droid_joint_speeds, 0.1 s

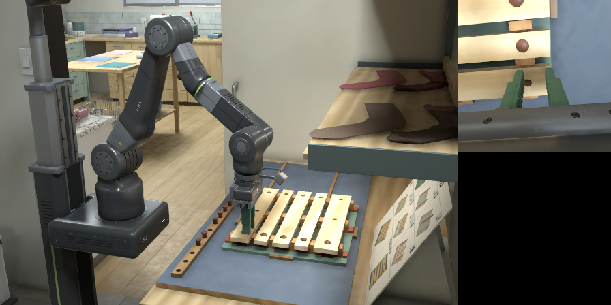R joints 12 37 88 0 55 -12, 522 -168 79, 0 0 -100, 0 -100 0, 27. Torso joints 444. Base. Camera 858 -1387 685, -29 91 -30, 96 30 -2

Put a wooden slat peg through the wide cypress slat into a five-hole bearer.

[0.26, -0.29, 0.53, 0.00, -0.24, -0.26, 0.75, 0.000, 0.000, 0.000, 0.00]
